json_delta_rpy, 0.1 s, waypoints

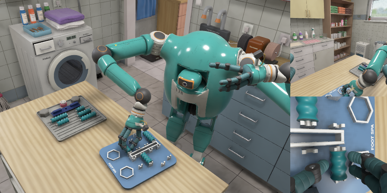R 532 -123 44, 50 -1 -86, 79 -39 47, 28, tips 0 -23 145, 12 21 147, -12 23 147. L 444 175 453, 46 -88 -7, -89 -46 -3, 126, tips 0 75 145, 12 -74 147, -12 -74 147. Base. Camera 1205 297 855, -73 -38 -56, -47 88 3

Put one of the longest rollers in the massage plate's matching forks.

{"right": {"position": {"x": -6.8, "y": 2.0, "z": 15.0}, "grip": 0.23, "thumb": {"thumb_x": 0.0, "thumb_y": -0.7, "thumb_z": -0.1}, "index": {"index_x": 0.0, "index_y": 1.3, "index_z": -0.1}, "middle": {"middle_x": 0.0, "middle_y": 0.5, "middle_z": 0.0}}, "left": {"position": {"x": -0.4, "y": 0.0, "z": 0.5}, "rotation": {"roll": 0.1, "pitch": 0.1, "yaw": 0.2}}, "base": {"forward": 0.2, "left": 0.3, "turn_left": 0.0}}
